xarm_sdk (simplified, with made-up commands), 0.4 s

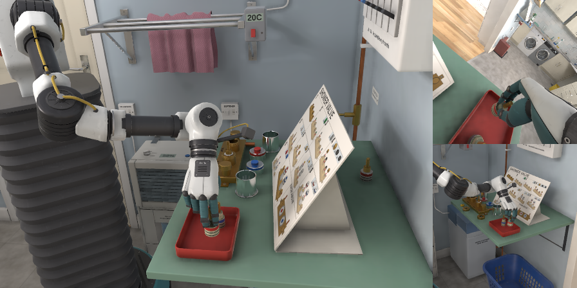R 263 -675 84, 0 0 -100, -50 -87 0, 11, tips 15 34 124, 24 58 125, 5 61 125, -10 43 56, -22 42 51. Base. Camera 12 -1317 592, 36 83 -43, 90 -42 -7
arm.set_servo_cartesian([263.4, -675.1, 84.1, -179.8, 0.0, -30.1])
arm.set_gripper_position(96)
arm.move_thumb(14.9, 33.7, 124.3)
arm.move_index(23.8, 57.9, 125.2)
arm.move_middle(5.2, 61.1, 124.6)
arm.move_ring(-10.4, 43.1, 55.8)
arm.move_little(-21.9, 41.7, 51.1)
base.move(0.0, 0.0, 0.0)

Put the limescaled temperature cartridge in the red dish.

arm.set_servo_cartesian([263.8, -675.1, 78.6, -179.9, -0.1, -30.1])
arm.set_gripper_position(0)
arm.move_thumb(16.9, 53.7, 117.3)
arm.move_index(21.7, 47.5, 121.3)
arm.move_middle(5.2, 51.6, 120.1)
arm.move_ring(-10.6, 43.5, 55.5)
arm.move_little(-21.3, 41.0, 51.4)
base.move(0.0, 0.1, 0.0)
